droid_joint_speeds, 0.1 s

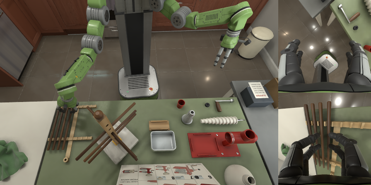R joints 19 19 31 50 120 115 35, 560 -457 73, -3 -38 -93, 7 92 -38, 22, tips 18 -19 146, 18 19 147, -18 19 146, -18 -19 147. L joints 43 -21 84 60 124 143 -144, 402 488 210, 15 13 -98, 71 -71 2, 126, tips 18 74 147, 18 -74 147, -18 -74 147, -18 74 147. Torso joints 692. Base. Camera 953 -60 854, -50 4 -86, 11 99 -2

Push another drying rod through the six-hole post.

[0.00, 0.00, -0.04, 0.00, 0.03, -0.05, 0.04, 0.83, 0.000, 0.000, 0.000, 0.000, 0.000, 0.000, 0.000, 0.000, 0.000, 0.000, 0.000, 0.000, 0.00, 0.00, 0.00, 0.00, 0.00, 0.00, 0.00, 0.00, 0.000, 0.000, 0.000, 0.000, 0.000, 0.000, 0.000, 0.000, 0.000, 0.000, 0.000, 0.000, 0.000, 0.000, 0.000, 0.00]
